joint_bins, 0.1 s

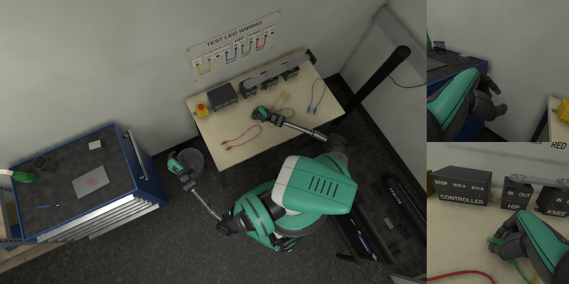R joints 33 43 -43 102 22 -48 74, 581 -140 16, 25 46 -85, 95 -27 13, 3, tips 18 33 125, 16 58 126, 7 44 74, -10 40 66, -22 40 59. L joints 7 22 28 122 33 -61 42, 529 400 200, 67 -38 -63, -67 -67 -31, 12, tips 15 -28 125, 15 -66 125, 6 -44 74, -10 -40 66, -22 -39 59. Torso joints 275. Base. Camera 35 339 1620, 31 -10 -95, -47 -88 -6

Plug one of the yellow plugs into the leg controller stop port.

128 128 128 128 128 128 128 0 129 135 125 129 122 125 128 128 127 128 128 127 128 128 127 128 128 128 128 128 128 128 33 128 128 128 128 128 128 128 128 128 128 128 128 128 128 128 128 128 128 128
